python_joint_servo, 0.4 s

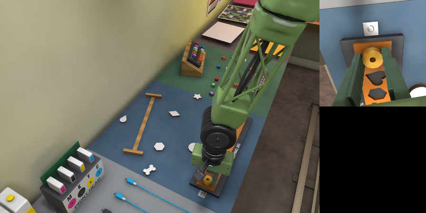R joints -20 29 138 2 12 -81, 550 180 29, 0 1 -100, 99 17 0, 28. Torso joints 602. Base. Camera 449 649 753, 37 -65 -67, -87 -50 -1
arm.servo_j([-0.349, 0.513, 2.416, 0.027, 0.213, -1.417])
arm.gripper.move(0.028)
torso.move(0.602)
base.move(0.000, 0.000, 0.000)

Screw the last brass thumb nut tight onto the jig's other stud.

arm.servo_j([-0.349, 0.513, 2.416, 0.005, 0.214, -0.742])
arm.gripper.move(0.000)
